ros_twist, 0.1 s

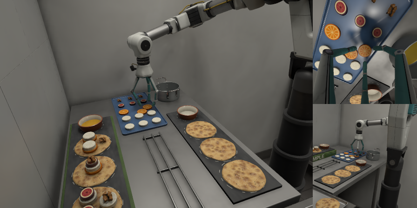R 488 -454 35, 1 0 -100, -100 3 -1, 61, tips 0 -37 199, 32 19 199, -32 19 199. Base. Camera 757 447 499, -30 -84 -45, -93 37 -7

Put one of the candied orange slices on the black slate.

twist: {linear: {x: 0.014, y: -0.013, z: -0.053}, angular: {x: 0.00, y: 0.00, z: 0.00}}
gripper: {position: 0.061}
thumb: {thumb_x: 0.000, thumb_y: 0.000, thumb_z: 0.000}
index: {index_x: 0.000, index_y: 0.000, index_z: 0.000}
middle: {middle_x: 0.000, middle_y: 0.000, middle_z: 0.000}
cmd_vel: {linear: {x: 0.000, y: 0.000}, angular: {z: 0.00}}
